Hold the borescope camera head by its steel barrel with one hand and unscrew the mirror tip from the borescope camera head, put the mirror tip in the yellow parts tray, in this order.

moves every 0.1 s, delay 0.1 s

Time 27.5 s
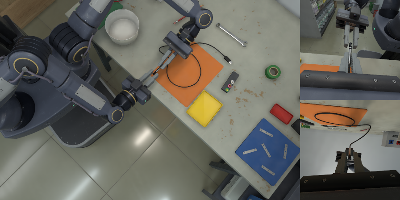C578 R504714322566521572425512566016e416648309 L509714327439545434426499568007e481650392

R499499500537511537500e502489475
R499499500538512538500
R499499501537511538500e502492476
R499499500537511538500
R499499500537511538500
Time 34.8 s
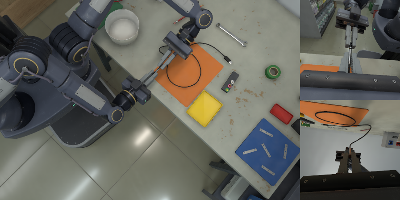C578 R504714322566521572425519564007e416648310 L509714327439545435427499568007e481650392

hold
hold
hold
R499499500509503508500
R499499501523507523500e501491485
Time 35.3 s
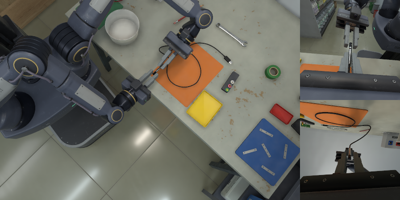C578 R504714322566521572425516564016e416648309 L509714327439545434426499568007e481650392

R499499500533510533500
R499499500535510536500e502489477
R499499500537511537500
R499499501536511536500
R499499501536511537500e501493477
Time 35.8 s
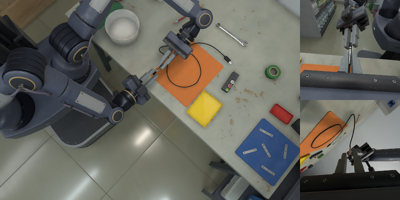C578 R504714322567520572456434560016e417643298 L509714327439545434427499568007e481650392

R499499501535510536500
R499499500536510536500e501497478
R499499499537511537500
R498499500536511537500
R498499500535510536500e501498479
